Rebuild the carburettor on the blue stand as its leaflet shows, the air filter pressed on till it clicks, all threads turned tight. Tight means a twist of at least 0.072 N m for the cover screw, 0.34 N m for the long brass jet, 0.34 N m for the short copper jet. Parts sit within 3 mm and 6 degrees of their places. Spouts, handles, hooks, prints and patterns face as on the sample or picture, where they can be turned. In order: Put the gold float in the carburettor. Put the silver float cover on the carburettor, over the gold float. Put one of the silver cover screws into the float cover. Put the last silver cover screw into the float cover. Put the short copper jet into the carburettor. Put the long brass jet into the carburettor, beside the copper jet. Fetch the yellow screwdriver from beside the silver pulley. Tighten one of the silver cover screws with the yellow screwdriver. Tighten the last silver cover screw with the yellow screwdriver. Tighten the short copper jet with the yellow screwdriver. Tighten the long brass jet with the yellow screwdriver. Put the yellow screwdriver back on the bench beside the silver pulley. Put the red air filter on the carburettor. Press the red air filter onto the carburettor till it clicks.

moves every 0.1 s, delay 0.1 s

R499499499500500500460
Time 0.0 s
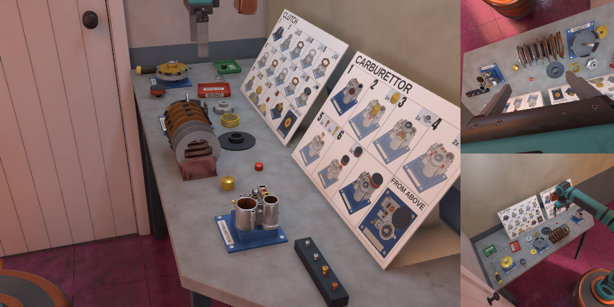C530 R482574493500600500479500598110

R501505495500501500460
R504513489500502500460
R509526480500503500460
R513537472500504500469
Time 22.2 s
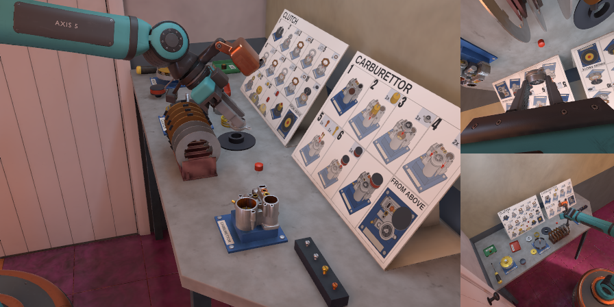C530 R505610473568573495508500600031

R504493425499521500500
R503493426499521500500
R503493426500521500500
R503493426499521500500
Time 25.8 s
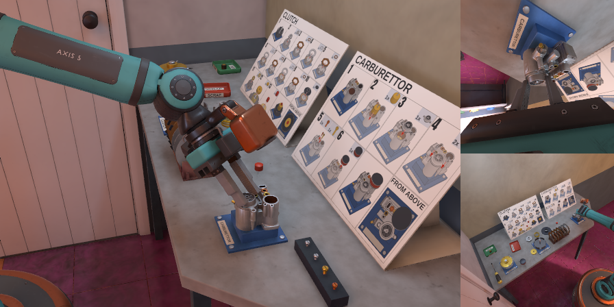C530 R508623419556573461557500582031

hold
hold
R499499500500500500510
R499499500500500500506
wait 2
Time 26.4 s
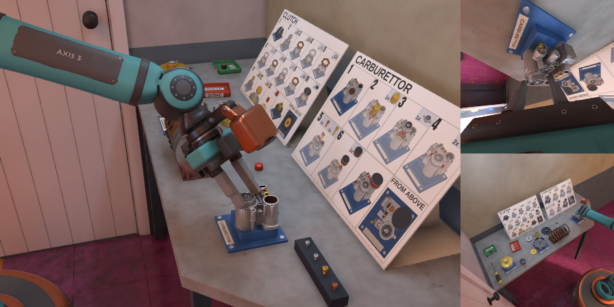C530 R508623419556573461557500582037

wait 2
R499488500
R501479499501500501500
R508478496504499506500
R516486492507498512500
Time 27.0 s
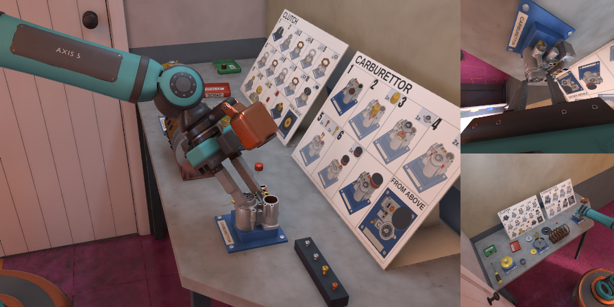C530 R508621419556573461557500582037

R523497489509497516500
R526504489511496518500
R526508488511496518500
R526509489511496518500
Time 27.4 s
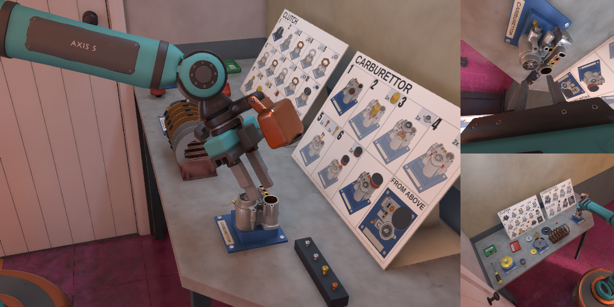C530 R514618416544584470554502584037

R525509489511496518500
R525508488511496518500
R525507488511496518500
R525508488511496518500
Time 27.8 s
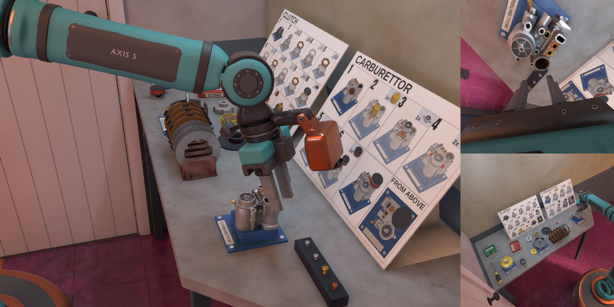C530 R523622413526595483550502587037

R524513489511496518500
R522519490510496516500
R515523493507497512500
R509523496504499507500
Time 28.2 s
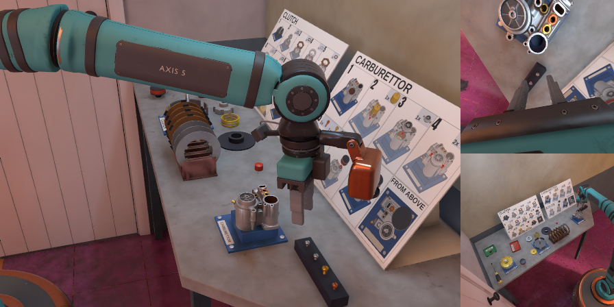C530 R532626409506600496545500589037

R502515499
R500507500
hold
hold
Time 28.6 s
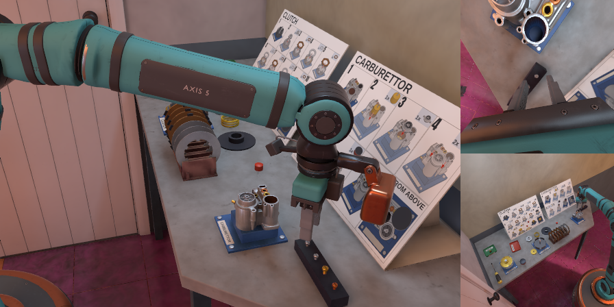C530 R534632407500600500544500590037

R499499501
hold
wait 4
R498506501500500500482
R498513500
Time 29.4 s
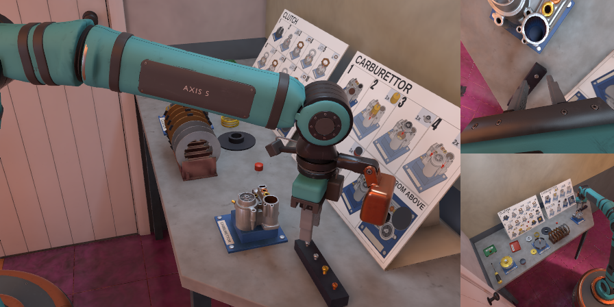C530 R534633407500600500544500590037

R498519500
R499518500
R499511501
hold
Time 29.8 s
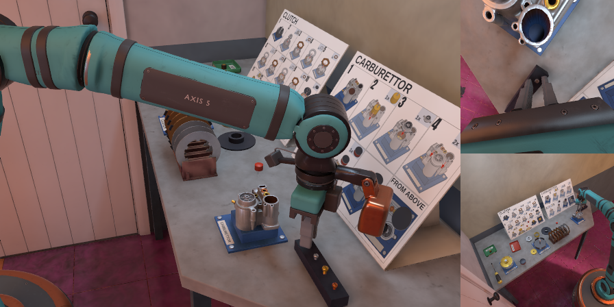C530 R534639407500600500544500590019

R499500501
hold
hold
R499499500500500500480
hold
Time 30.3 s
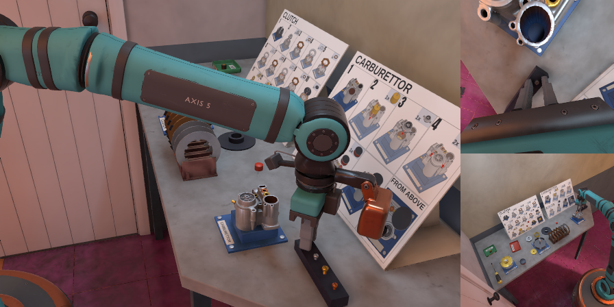C530 R534640407500600500544500590018

hold
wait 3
R499488501
R498477501500501500500
R491466503500506500500
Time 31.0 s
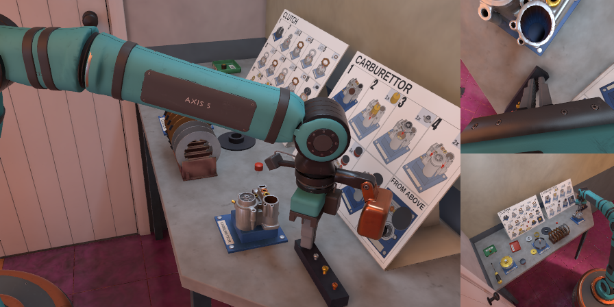C530 R534639407500600500544500590008

R483464505500512500500
R476468507500518500500
R472473508500521500500
R471478509500522500500
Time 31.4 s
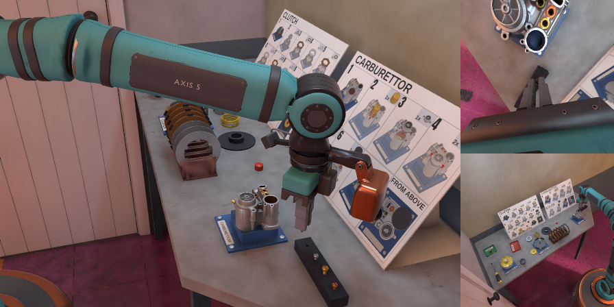C530 R531630408500600500552500586008

R471478509500522500500
R471479509499522500500
R471478508499522500500
R471478508500522500500
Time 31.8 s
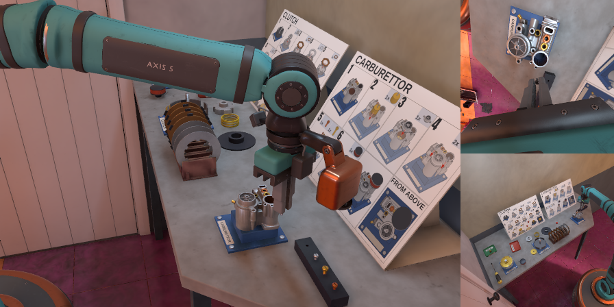C530 R521622411500600500574500567008

R471481508500522500500
R476490507500518500500
R482501505500514500500
R489512503
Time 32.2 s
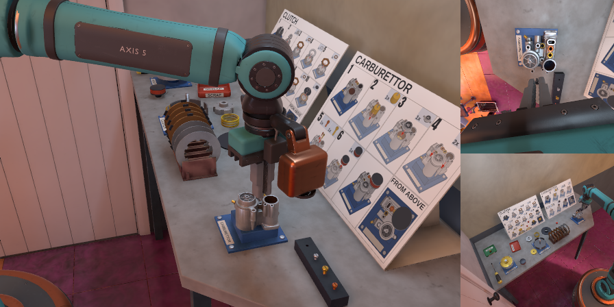C530 R511615413500600500588500547008

R495517502
R498514501500501500500
hold
hold
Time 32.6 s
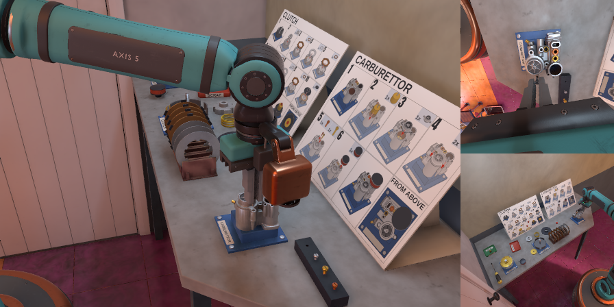C530 R509620414500600500591500541008

hold
hold
R499501500
R499503500
R499505500
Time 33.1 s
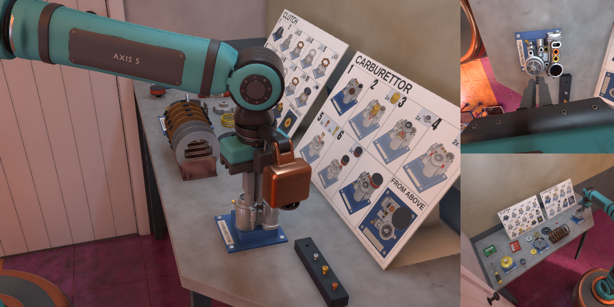C530 R509621414500600500591500541008

R499506500
R499506501
R499499501
hold
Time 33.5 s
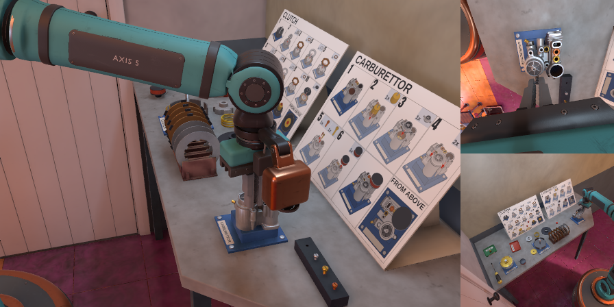C530 R509622414501600500591499541008

hold
hold
hold
hold
R499498500
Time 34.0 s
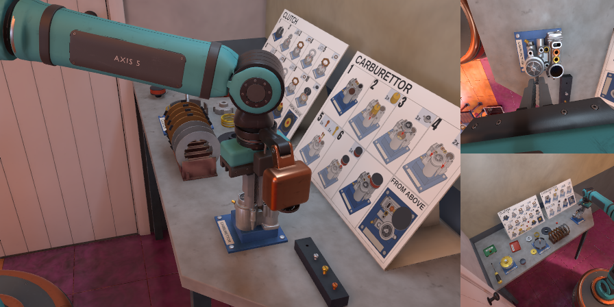C530 R509622414500600500591500541008

R499497500
hold
R499499500
R499502500
R499504501
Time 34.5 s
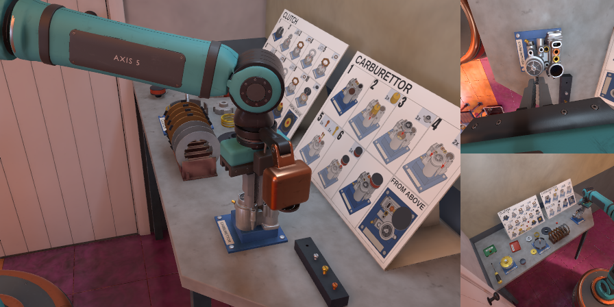C530 R509622414500600500591500541008

R499499501
hold
hold
hold
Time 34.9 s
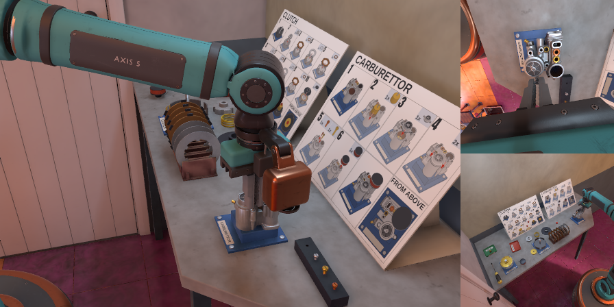C530 R509622414500600500591500541008

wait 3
R498498500
R498497500
R498498500
R499500500
R499502501
R499504501
